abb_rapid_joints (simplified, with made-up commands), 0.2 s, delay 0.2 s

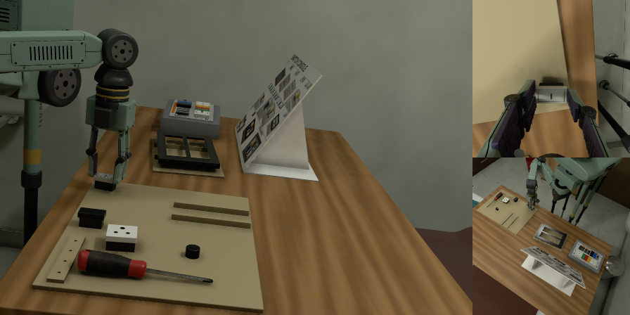R joints 104 98 -67 147 -66 95 -51, 444 -120 49, 0 0 -100, -99 -10 0, 44. Torso joints 584. Base. Camera 939 -1144 454, -21 93 -29, 96 26 14
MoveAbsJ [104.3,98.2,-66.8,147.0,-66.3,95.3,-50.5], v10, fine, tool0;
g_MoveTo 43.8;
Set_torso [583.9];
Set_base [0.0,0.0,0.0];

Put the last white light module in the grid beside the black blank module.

MoveAbsJ [102.5,101.7,-59.1,143.4,-58.2,97.9,-49.6], v200, fine, tool0;
g_MoveTo 33.0;
Set_base [-0.1,0.1,0.0];
